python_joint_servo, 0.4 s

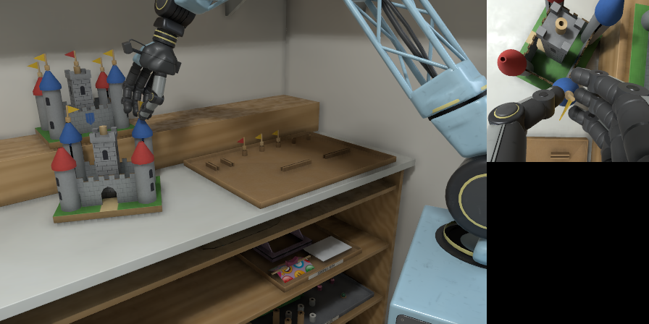R joints 9 33 -3 75 26 64 0, 870 -47 225, 24 33 -91, 92 -38 10, 12, tips 0 -17 175, 30 12 176, 0 18 178, -30 12 177. Torso joints 395. Camera 115 728 455, 47 -81 -34, -87 -50 -2
arm.servo_j([0.152, 0.572, -0.051, 1.317, 0.455, 1.114, 0.002])
arm.gripper.move(0.012)
arm.move_thumb(0.000, -0.017, 0.175)
arm.move_index(0.030, 0.012, 0.176)
arm.move_middle(0.000, 0.018, 0.178)
arm.move_ring(-0.030, 0.012, 0.177)
torso.move(0.395)

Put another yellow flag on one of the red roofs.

arm.servo_j([0.151, 0.551, -0.057, 1.244, 0.439, 1.199, 0.046])
arm.gripper.move(0.027)
arm.move_thumb(0.000, -0.025, 0.175)
arm.move_index(0.030, 0.023, 0.177)
arm.move_middle(0.000, 0.024, 0.178)
arm.move_ring(-0.030, 0.023, 0.178)
